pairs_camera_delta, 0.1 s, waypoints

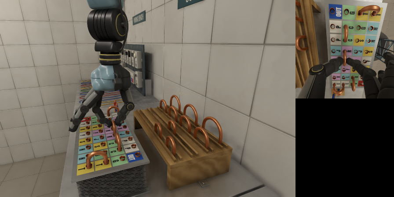R -110 68 534, -2 95 31, -95 8 -31, 6, tips 0 -16 176, 30 115 164, 0 13 178, -30 116 164. Camera 382, -2 -95 -32

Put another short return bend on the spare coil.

position x=+0 y=+2 z=+0 grip=-6 thumb thumb_x=+0 thumb_y=+1 thumb_z=-1 index index_x=+0 index_y=+0 index_z=+0 middle middle_x=+0 middle_y=-3 middle_z=-1 ring ring_x=+0 ring_y=+0 ring_z=-1
